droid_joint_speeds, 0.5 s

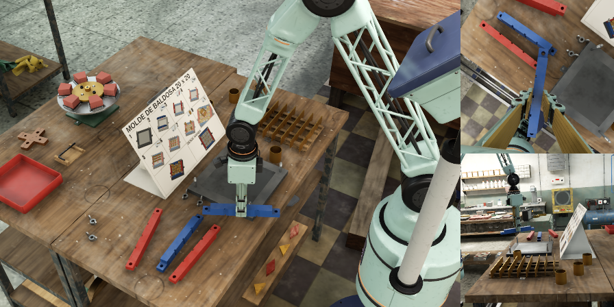R joints -21 27 135 1 18 -9, 518 191 118, 0 1 -100, 49 -87 -1, 24. Torso joints 166. Base. Camera -54 1171 1403, 39 -62 -68, -85 -53 0

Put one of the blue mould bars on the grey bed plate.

[0.23, -0.02, 0.07, 0.00, -0.05, 1.15, 0.94, 0.000, 0.000, 0.000, 0.000]
